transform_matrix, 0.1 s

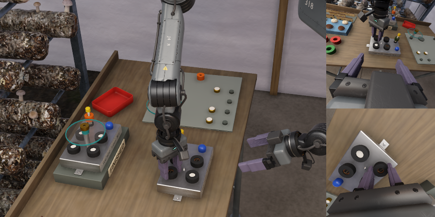R 468 -108 60, 0 0 -100, 95 30 0, 39. L 278 11 162, 66 -56 -50, -64 -77 0, 94. Base. Camera 798 893 1111, -24 -75 -61, -94 33 -5
right matrix: -0.304 0.953 0.001 0.468 0.953 0.304 0.002 -0.108 0.002 0.001 -1.000 0.060; gripper: 0.039
left matrix: 0.384 -0.642 0.663 0.278 -0.321 -0.766 -0.557 0.011 0.866 0.001 -0.500 0.162; gripper: 0.094
base: 0.000 0.000 0.000

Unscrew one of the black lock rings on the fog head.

right matrix: -0.692 0.722 0.004 0.467 0.722 0.692 0.001 -0.109 -0.002 0.004 -1.000 0.059; gripper: 0.001
left matrix: 0.384 -0.642 0.663 0.277 -0.320 -0.767 -0.556 0.011 0.866 0.001 -0.500 0.162
